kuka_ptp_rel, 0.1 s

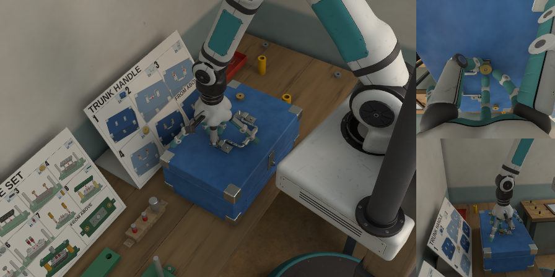R joints -15 31 127 0 22 61, 453 103 180, 0 0 -100, 69 -73 0, 29, tips 0 -22 147, 113 -36 129, 13 18 147, -13 18 147, -113 -37 129. Torso joints 860. Base. Camera -197 744 1213, 48 -45 -75, -73 -68 -5

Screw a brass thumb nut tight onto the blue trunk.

PTP_REL {A1 0.07, A2 0.26, A3 -0.14, A4 0.03, A5 0.15, A6 -0.30}
GRIP(29.4)
